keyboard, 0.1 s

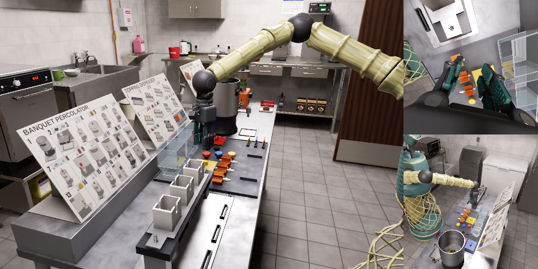R 9 427 972, 0 100 -1, -62 1 78, 42. Base. Camera 614, 0 38 93, 100 0 0

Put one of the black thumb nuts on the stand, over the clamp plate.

> d6 f5 w23 e3
